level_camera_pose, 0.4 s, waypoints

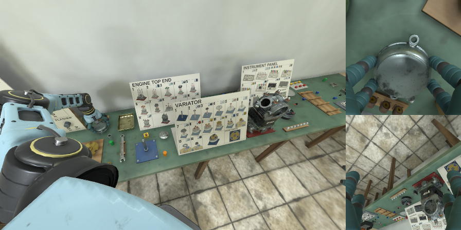R 482 327 57, 17 94 29, -85 0 52, 112, tips 19 -66 131, 19 66 131, -19 66 131, -19 -66 131. L -456 650 476, 0 100 1, -74 1 -68, 67, tips 19 40 130, 19 -43 131, -19 -44 131, -19 41 131. Base. Head 31 49. Camera 1465, 0 75 66, 100 0 0
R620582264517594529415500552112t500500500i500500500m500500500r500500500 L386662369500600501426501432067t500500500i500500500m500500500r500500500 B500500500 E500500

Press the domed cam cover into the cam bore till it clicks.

L394643368505599514411510456052t499476496i500539491m500538492r500463491
